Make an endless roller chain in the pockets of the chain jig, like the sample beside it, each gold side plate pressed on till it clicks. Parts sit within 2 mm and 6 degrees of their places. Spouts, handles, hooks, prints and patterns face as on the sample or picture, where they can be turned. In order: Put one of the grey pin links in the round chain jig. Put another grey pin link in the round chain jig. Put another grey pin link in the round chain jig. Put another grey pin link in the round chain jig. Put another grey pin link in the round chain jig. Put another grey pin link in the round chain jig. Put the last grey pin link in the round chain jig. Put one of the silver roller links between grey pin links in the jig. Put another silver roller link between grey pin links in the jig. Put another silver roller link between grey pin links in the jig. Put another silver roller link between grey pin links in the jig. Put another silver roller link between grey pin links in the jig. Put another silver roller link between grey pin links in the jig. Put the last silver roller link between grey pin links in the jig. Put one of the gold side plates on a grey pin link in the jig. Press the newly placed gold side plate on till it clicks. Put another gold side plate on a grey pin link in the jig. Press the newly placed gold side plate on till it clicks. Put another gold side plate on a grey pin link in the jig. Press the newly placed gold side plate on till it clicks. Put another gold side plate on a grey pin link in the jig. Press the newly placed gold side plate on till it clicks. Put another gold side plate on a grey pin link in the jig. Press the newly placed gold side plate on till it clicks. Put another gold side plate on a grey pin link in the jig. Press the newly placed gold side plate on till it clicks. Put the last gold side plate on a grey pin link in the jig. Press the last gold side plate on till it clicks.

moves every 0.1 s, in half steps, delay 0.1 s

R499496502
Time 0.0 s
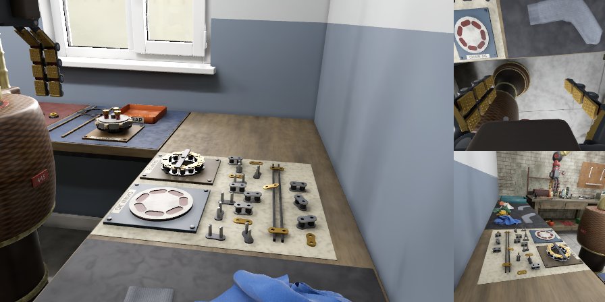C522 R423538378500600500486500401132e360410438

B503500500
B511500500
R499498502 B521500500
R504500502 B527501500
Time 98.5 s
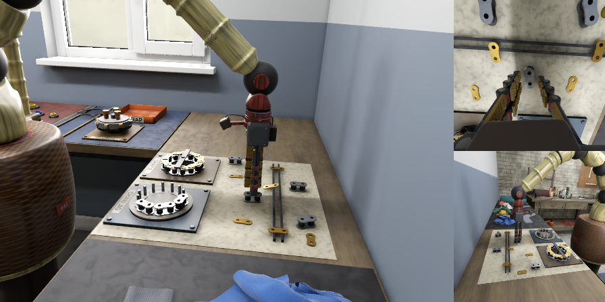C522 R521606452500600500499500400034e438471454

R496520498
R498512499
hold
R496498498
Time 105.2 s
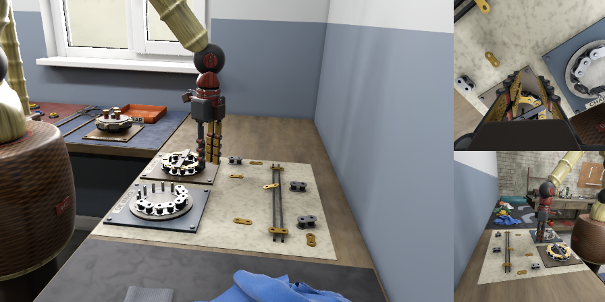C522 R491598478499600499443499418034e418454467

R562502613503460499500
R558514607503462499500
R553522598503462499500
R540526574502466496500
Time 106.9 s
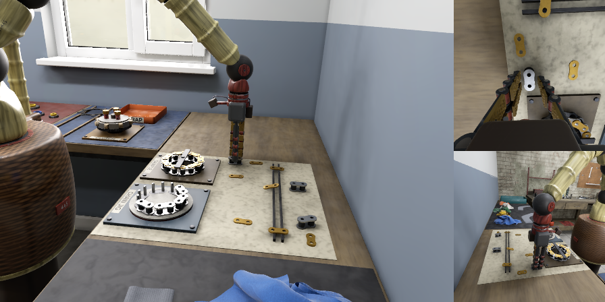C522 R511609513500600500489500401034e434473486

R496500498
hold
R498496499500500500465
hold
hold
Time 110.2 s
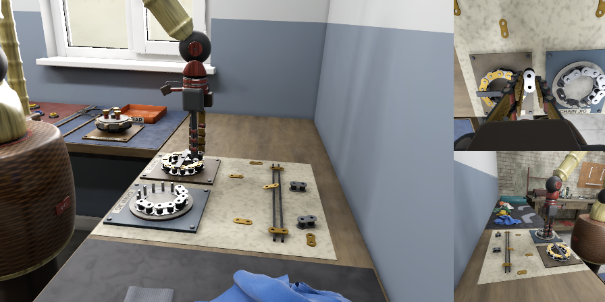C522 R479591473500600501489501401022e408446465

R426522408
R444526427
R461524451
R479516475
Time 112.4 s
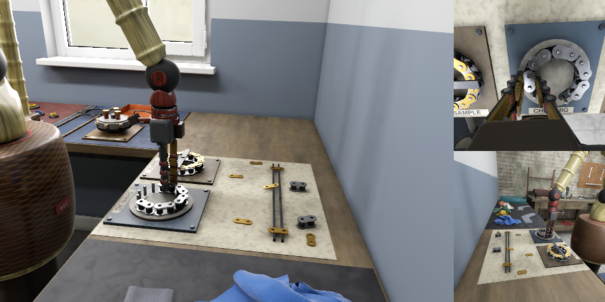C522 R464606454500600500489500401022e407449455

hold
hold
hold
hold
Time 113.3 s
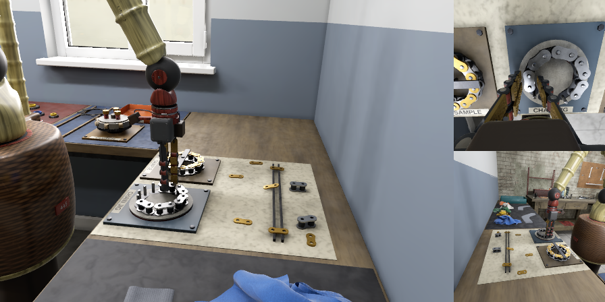C522 R464605454500600500489500401031e406448455

R504462497
R514472493500496500503
R538486485500492500500
R565494475500488500500
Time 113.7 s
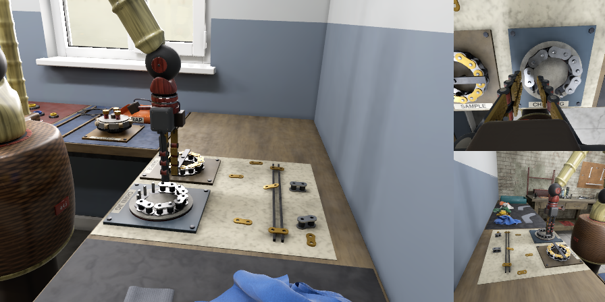C522 R465598453500600500490500400031e403445455

R591498466500488500500
R610498459500486500500
R617498458500486500500
R617496458499486497500
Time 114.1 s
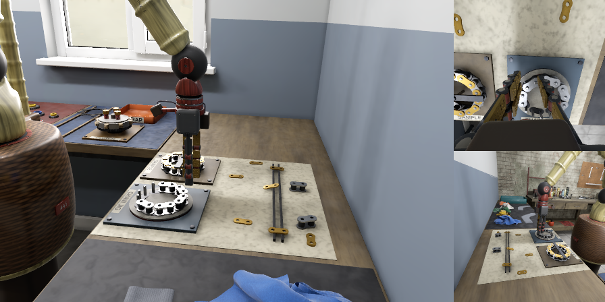C522 R483598447500600500499500400034e413451452

R617494458499486497500
R616494455499486497500
R618496456499486497500
R618498456499486497500
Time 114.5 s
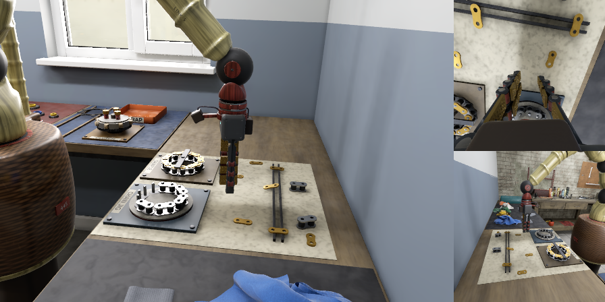C522 R508598439499600500509501400034e428461448

R617500458499488497500
R617504458499488497500
R612512460499486497500
R601522464499486497500
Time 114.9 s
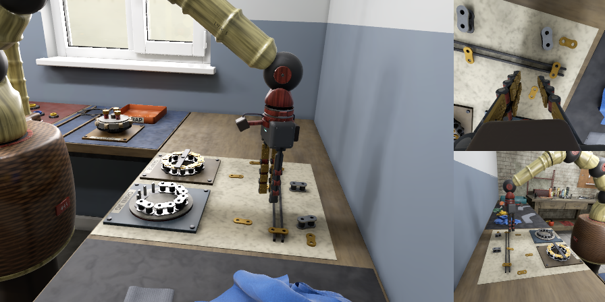C522 R533598430499600500519500402034e442478443

R575528471499488497500
R549526481499490497500
R525514490500494496500
R508504497
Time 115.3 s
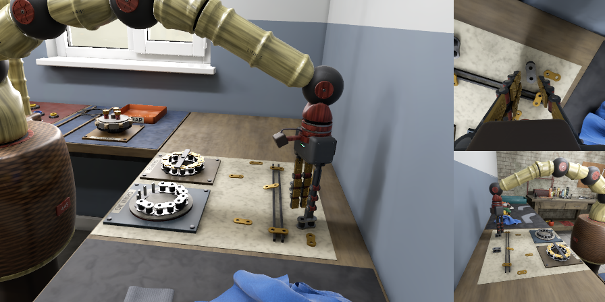C522 R550604424499600500527500404034e453497440

R498498499
hold
hold
hold
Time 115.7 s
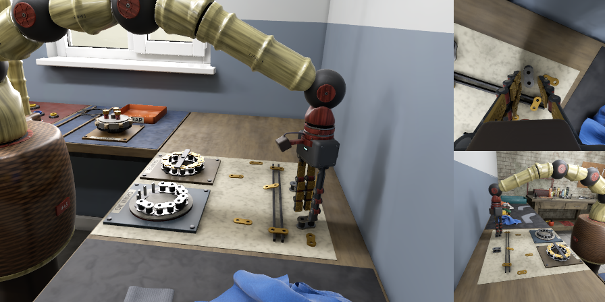C522 R551605423500600500528500404034e453499439

hold
R497508501
R497518501500498500500
R497522501
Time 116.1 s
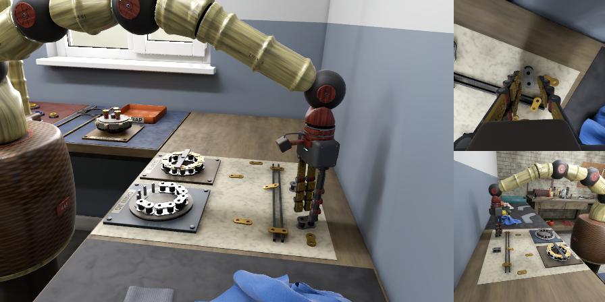C522 R552606423500600500528500404034e453499439

R498514499
hold
hold
hold
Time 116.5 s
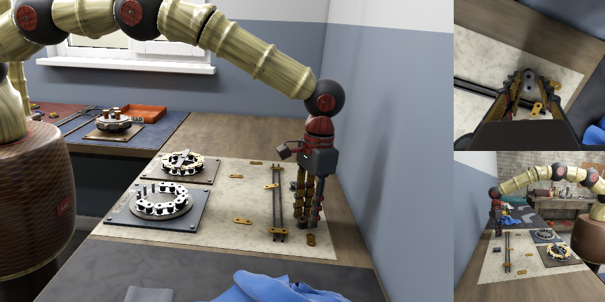C522 R552610423500600500529500404034e454502439

R498496499500500500465
R498498499
hold
hold
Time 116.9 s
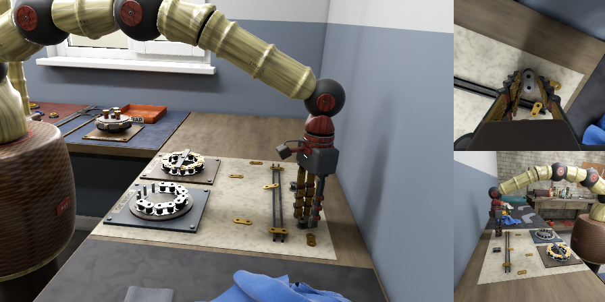C522 R552610423500600500529500404034e454502439

hold
hold
hold
hold
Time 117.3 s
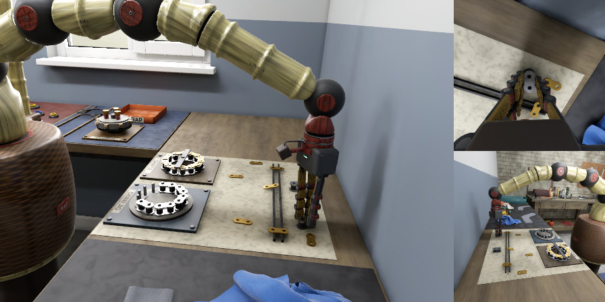C522 R552610423500600500529500404023e454502439

hold
hold
hold
hold
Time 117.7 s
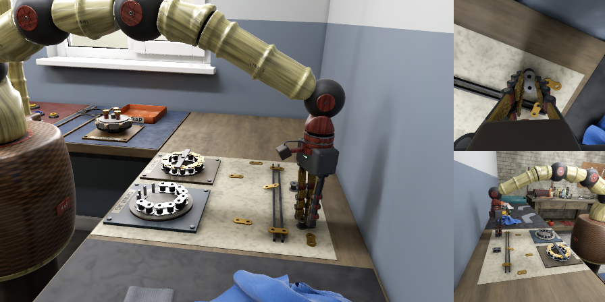C522 R552610423500600500529500404022e454502439

R496488498
R496478500
R490456502
R480438504500496500500
R455430510500490500500
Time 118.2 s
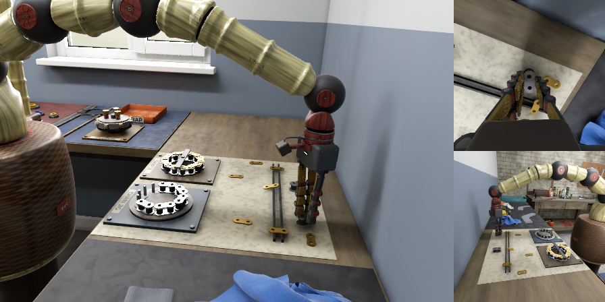C522 R551607424500600500529500404022e453499440

R427440519500488500500
R399460526500486500500
R382480530501484503500
R372494532501484503500
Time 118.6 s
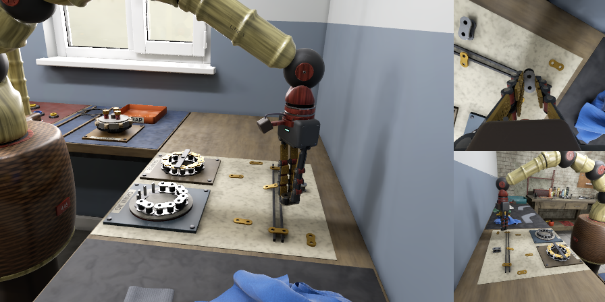C522 R538595427501600499537499407022e443479442

R372498532499484502500
R370496532499484502500
R370496532501484503500
R372496532501484503500
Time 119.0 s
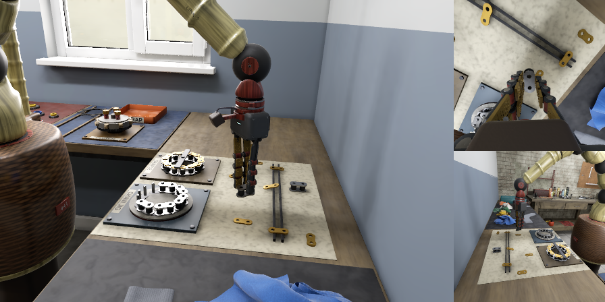C522 R512595434502600499547498412022e428461446

R372498532501486503500
R372498532499486502500
R372496532499484502500
R372496532499484502500
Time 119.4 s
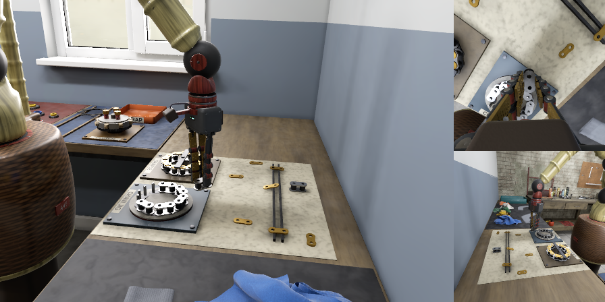C522 R485595441502600499556498417022e412450450

R376498532501484503500
R390502528501484503500
R413504521501486503500
R443508513501490503500
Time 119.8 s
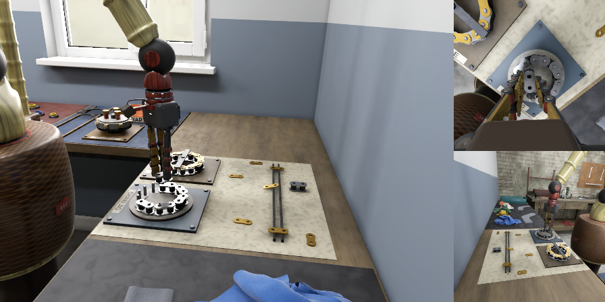C522 R460595448502600499566498425022e396442454

R471512506501494503500
R490510502
R498504499
hold
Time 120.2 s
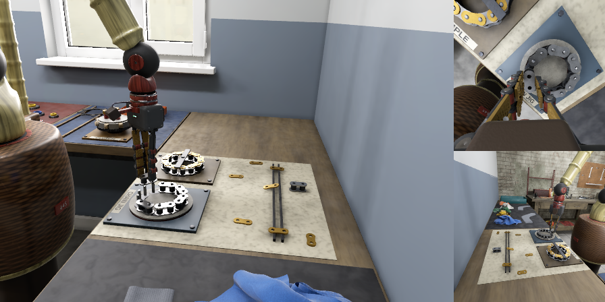C522 R452598450500600499570499428022e394442455

hold
R496502498499500497500
R498510499
R498518499
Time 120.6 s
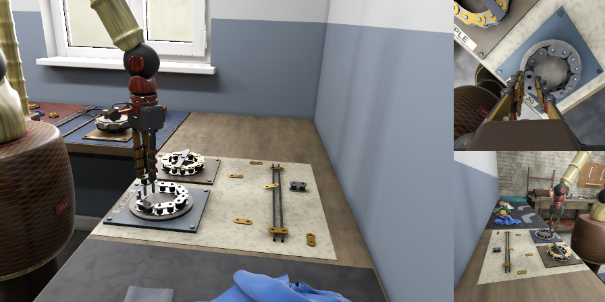C522 R452598450501600499570499428022e394442455

R499520497
R498522499
R498522499
R498516499
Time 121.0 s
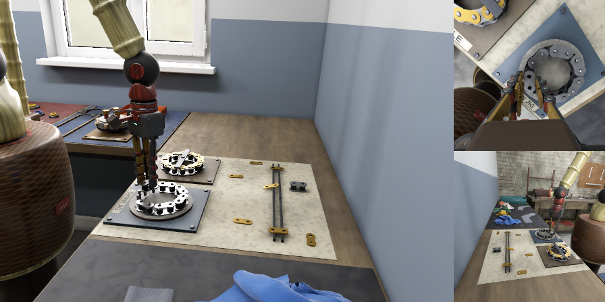C522 R452603450501600499570498428022e398444454

R498510499
R496502498
hold
hold
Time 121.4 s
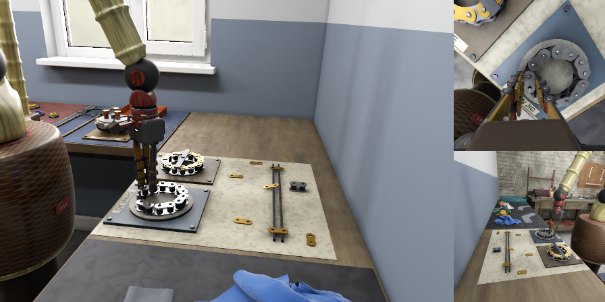C522 R452606450501600499570498428022e400446454

R498498499501500498510
R498498499501500498509
R496498498500500500500
hold
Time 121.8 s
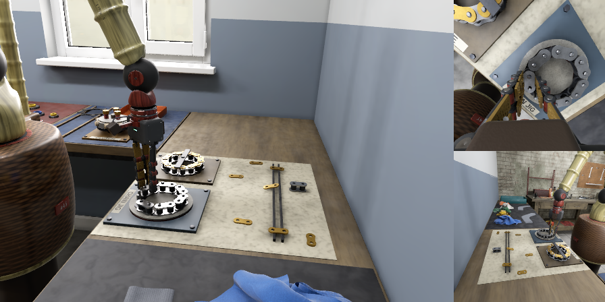C522 R452606450502600499570498428022e400446454

hold
R499496497
hold
hold
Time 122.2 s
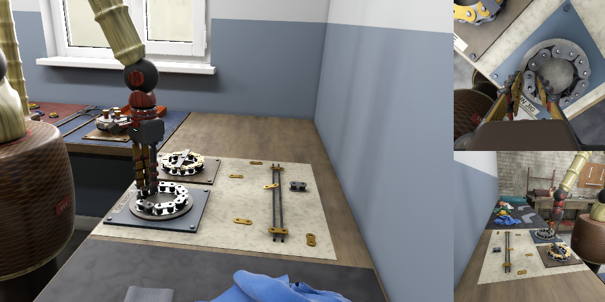C522 R452606450501600499570498428031e400446454

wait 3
R498492499
R498484499
R498468499
R502458501500502500500
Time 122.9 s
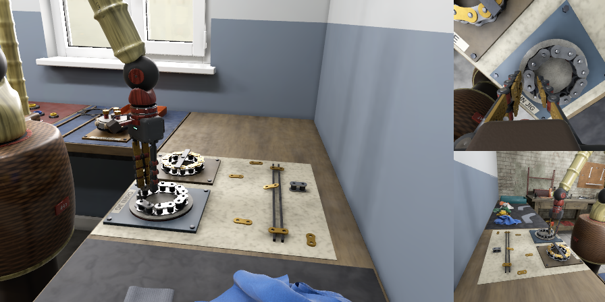C522 R452605450501600499570498428031e399445454

R519460502500508500500
R539474505500516500503
R575488511500524500500
R602496517502526501500
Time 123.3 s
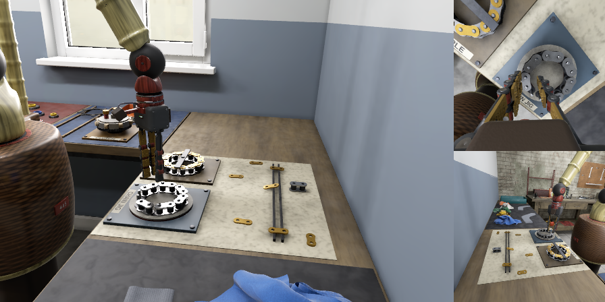C522 R458598451502600498564498423031e396443455

R620498523502528501500
R626496524500528500500
R627496522501528498500
R627496522502528496500
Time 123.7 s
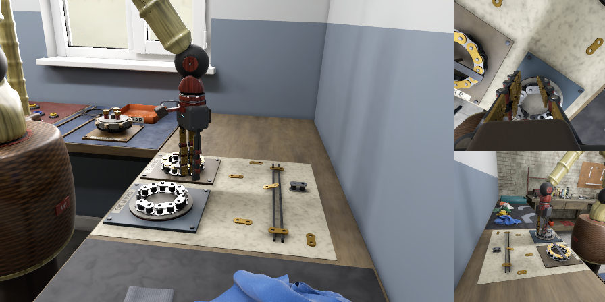C522 R484598456500600498547498412034e411450457

R627496522501528498500
R628496523501528498500
R630496524501528498500
R629498521502528496500
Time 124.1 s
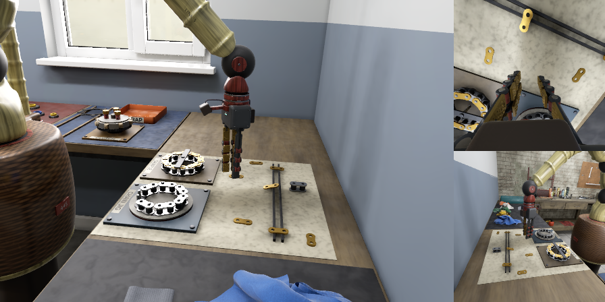C522 R511598461499600499528499404034e427461459

R629498521502528496500
R627502522502528496500
R620512521502528496500
R608522520502526496500
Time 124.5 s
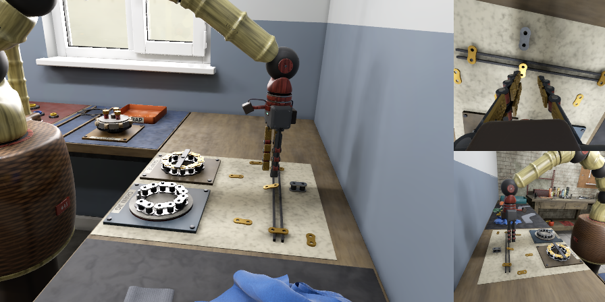C522 R538599466499600499508499400034e443478461

R584526515501524498500
R557524509501520498500
R530516503502514496500
R509506500
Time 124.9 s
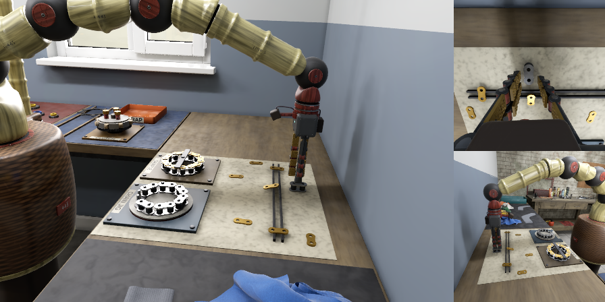C522 R555605469499600500492500400034e455499463

hold
hold
R496498498
hold
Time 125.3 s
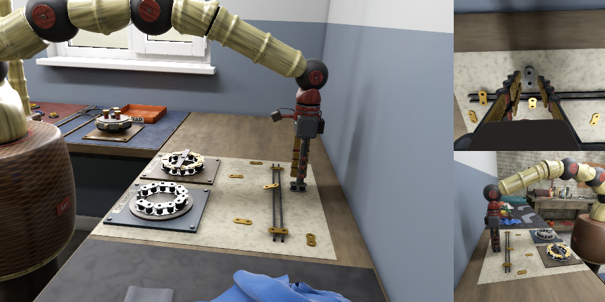C522 R555605469500600500490500400034e455500463

hold
hold
R496506498
R496518498
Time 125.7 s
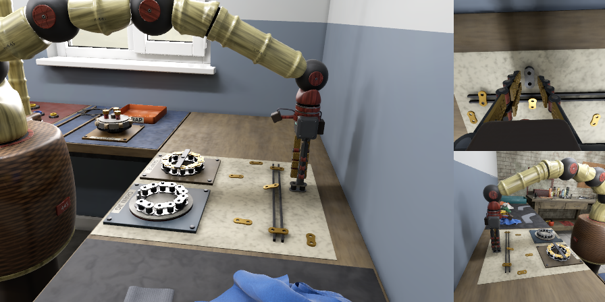C522 R555606469500600500490500400034e455500463

R496522498
R498512499
hold
R496498498
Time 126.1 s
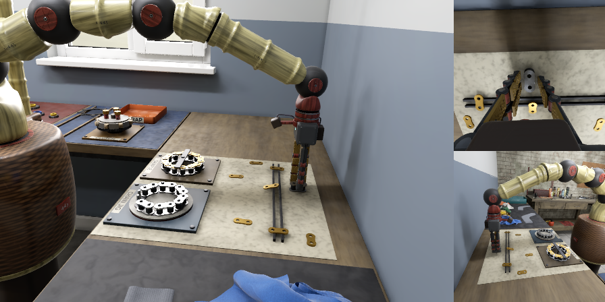C522 R555610469500600500490500400034e456503463

hold
R496496498500500500465
R496496498
hold
hold
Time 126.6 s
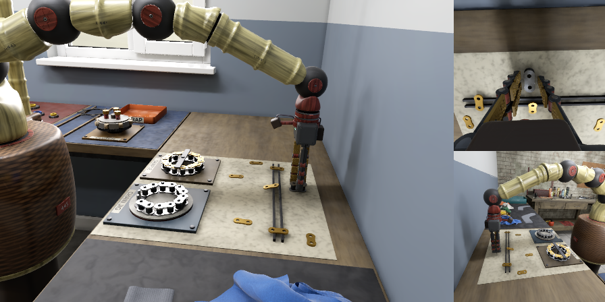C522 R555610469500600500491500400034e456503463

hold
hold
hold
hold
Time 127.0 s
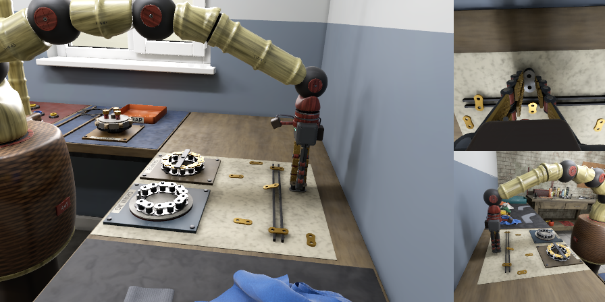C522 R555610469500600500491500400023e456503463

hold
hold
hold
hold
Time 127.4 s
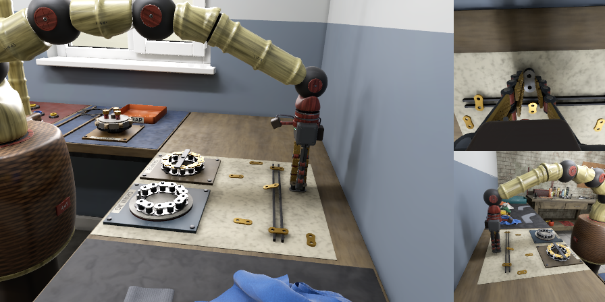C522 R555610469500600500491500400022e456503463

R496490498500498500500
R493478497500496500500
R477456493500484500500
R458436487500468500500
R428430479500458500500
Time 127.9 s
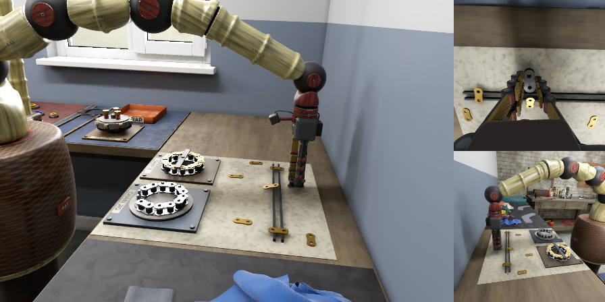C522 R553605468500600500499500400022e455499463

R405440473500452500500
R387462467500448500500
R378480464499446502500
R372494462498446504500
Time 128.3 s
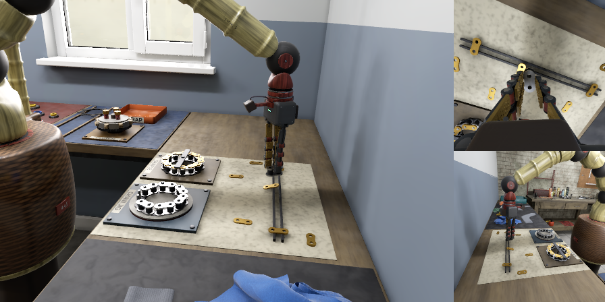C522 R533595463502600500533500406022e442476460

R370496461498446504500
R369496463501444503500
R368496462501444503500
R370496461499446502500
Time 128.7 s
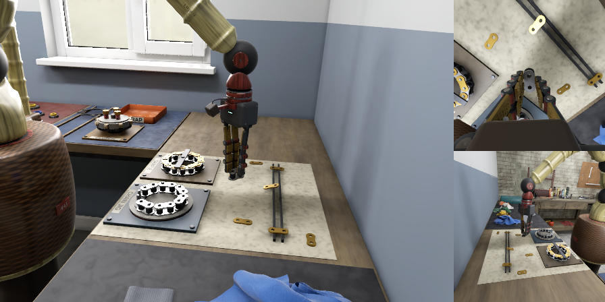C522 R506595455501600501567500426022e426460456

R370498461499446502500
R370498461499444502500
R370498461499444502500
R370496461499444502500
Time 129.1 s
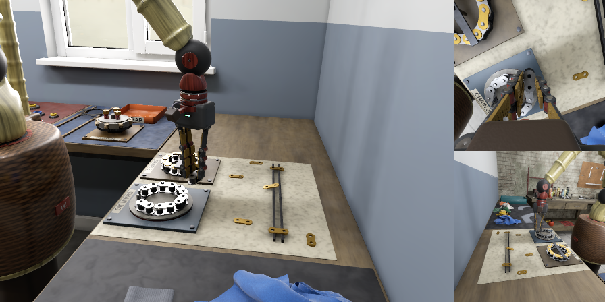C522 R480595447501600501591499458022e410449453

R372498462498446504500
R387500467498446504500
R407504472499448502500
R437510479499458502500
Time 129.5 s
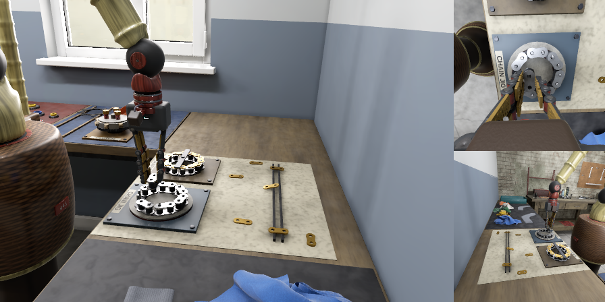C522 R455595441500600501600500495022e395442450

R466512488499474502500
R486510496499488502500
R496504498
R498500499
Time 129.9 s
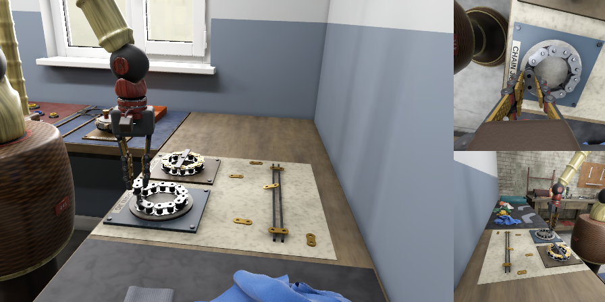C522 R448598439499600501599501512022e392442449

hold
hold
hold
R498502499
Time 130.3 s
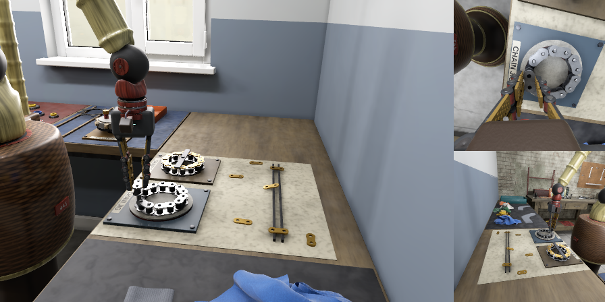C522 R448598439499600500599500512022e392442449

R498510499
R498516499
R498518499
R498522499
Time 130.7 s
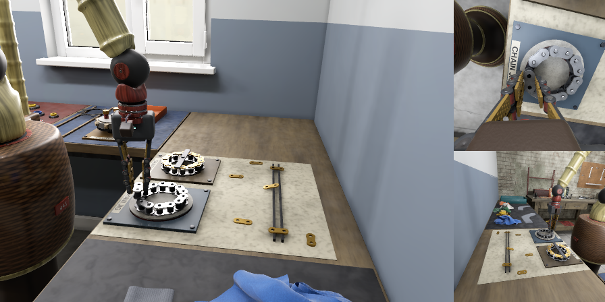C522 R448601439499600500599501512022e394443449

R498522499
R498516499
R496510498
hold
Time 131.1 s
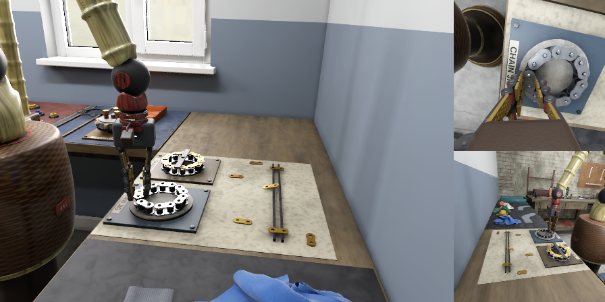C522 R448606439499600500599501512022e397445448

hold
R498498499
hold
hold
hold
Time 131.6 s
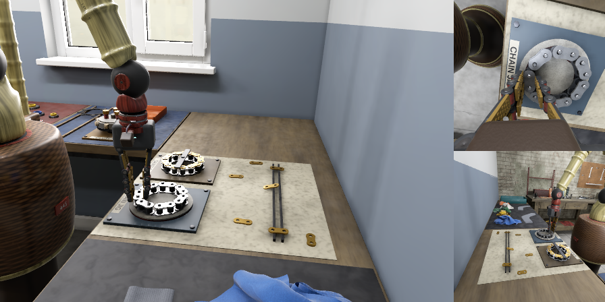C522 R448606439499600500599501512022e398446448

R498498499500500500510
R498498499501500498509
hold
hold
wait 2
